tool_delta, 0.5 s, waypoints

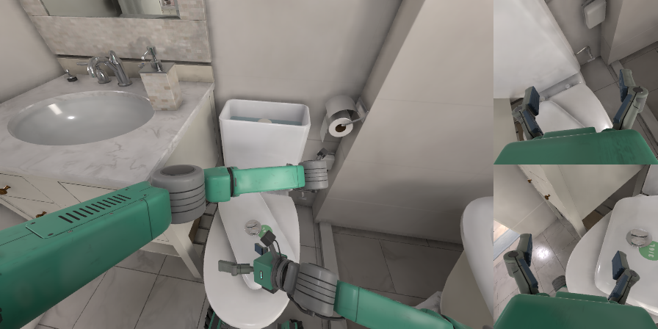R -23 550 195, -73 51 46, 69 51 52, 116. L 218 541 488, 19 72 67, 91 13 -40, 116. Base. Camera 1219, 0 71 70, 100 0 0

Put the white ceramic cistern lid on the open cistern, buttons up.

R411497614458488525500 L382509565469488438500 B500500500
